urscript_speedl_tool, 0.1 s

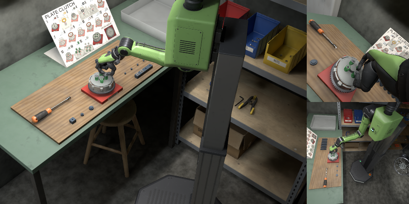R -183 1350 1614, 0 100 0, -90 0 44, 5, tips 17 33 106, 19 60 108, 7 44 70, -10 41 62. Base. Camera 2317, 3 69 73, 100 -4 0

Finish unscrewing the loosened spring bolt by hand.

speedl(in_tool([0.000, 0.000, 0.000, 0.00, 0.00, 0.00]), a=5)
rq_move(255)
set_thumb([0.001, 0.032, -0.006])
set_index([0.007, -0.041, -0.006])
set_middle([0.000, 0.000, 0.000])
set_ring([0.000, 0.000, 0.000])
set_base([0.000, 0.000, 0.00])
